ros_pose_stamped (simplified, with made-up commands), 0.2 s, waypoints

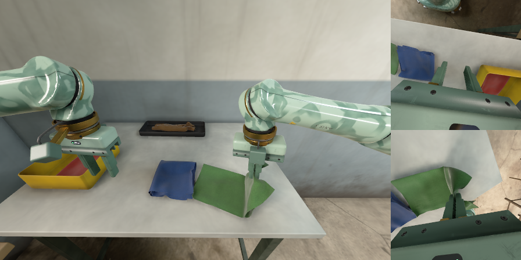R 476 -167 944, -5 -14 -99, -36 -92 14, 3. L 455 232 981, 0 0 -100, 9 100 0, 41. Base. Head 0 32. Camera 226 0 1243, 85 0 -52, 0 -100 0
right_pose: {position: {x: 0.4758, y: -0.1665, z: 0.9436}, orientation: {x: 0.980, y: -0.186, z: -0.011, w: 0.071}}
right_gripper: {position: 0.0034}
left_pose: {position: {x: 0.4548, y: 0.2323, z: 0.9806}, orientation: {x: -0.043, y: -0.999, z: -0.002, w: 0.001}}
left_gripper: {position: 0.0408}
base: {forward: 0.0000, left: 0.0000, turn_left: 0.000}
head: {pan: 0.000, tilt: 0.551}

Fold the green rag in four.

right_pose: {position: {x: 0.4836, y: -0.1448, z: 0.9489}, orientation: {x: 0.977, y: -0.186, z: -0.015, w: 0.099}}
right_gripper: {position: 0.0000}
left_pose: {position: {x: 0.4548, y: 0.2325, z: 0.9805}, orientation: {x: -0.043, y: -0.999, z: -0.001, w: 0.001}}
base: {forward: -0.0001, left: 0.0002, turn_left: 0.000}
head: {pan: -0.002, tilt: 0.551}
